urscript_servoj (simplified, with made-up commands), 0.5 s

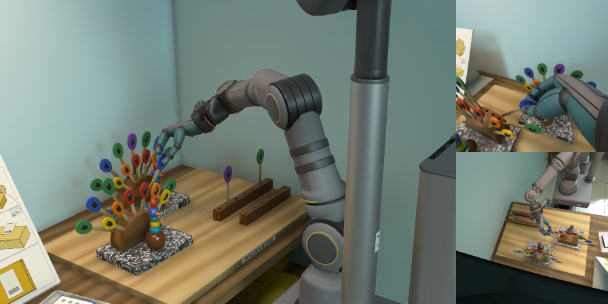R joints 0 17 -32 94 65 64 -39, 533 -55 191, 2 64 -77, 100 -5 -1, 3, tips 13 33 104, 18 49 105, 3 49 104. Torso joints 473. Base. Camera -407 950 717, 56 -75 -35, -81 -59 -2
servoj([-0.0036, 0.2953, -0.5511, 1.6470, 1.1376, 1.1175, -0.6853])
rq_move(244)
set_thumb([0.013, 0.033, 0.104])
set_index([0.018, 0.049, 0.105])
set_middle([0.003, 0.049, 0.104])
set_torso([0.473])
set_base([0.000, 0.000, 0.0000])

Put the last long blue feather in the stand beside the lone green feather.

servoj([-0.0171, 0.2771, -0.5472, 1.6868, 1.1280, 1.0957, -0.6884])
rq_move(255)
set_thumb([0.012, 0.041, 0.102])
set_index([0.018, 0.045, 0.104])
set_middle([0.004, 0.046, 0.103])
